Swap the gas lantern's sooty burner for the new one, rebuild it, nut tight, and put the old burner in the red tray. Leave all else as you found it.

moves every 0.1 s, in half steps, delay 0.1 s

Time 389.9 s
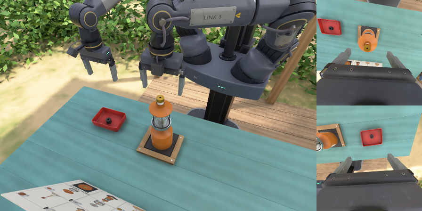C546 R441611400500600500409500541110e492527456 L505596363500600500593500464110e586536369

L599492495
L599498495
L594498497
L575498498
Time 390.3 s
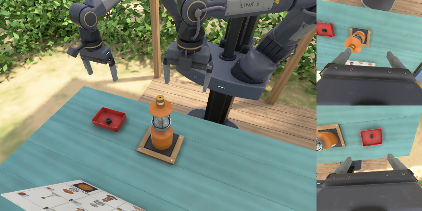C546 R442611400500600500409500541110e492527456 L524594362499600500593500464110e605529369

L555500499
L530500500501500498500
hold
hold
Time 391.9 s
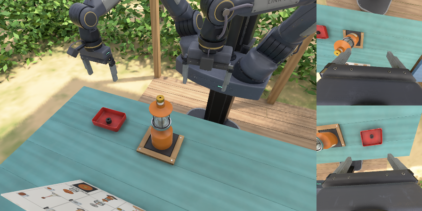C546 R442611400500600500409500541110e492527456 L534594362500600500593500464110e611527371

done
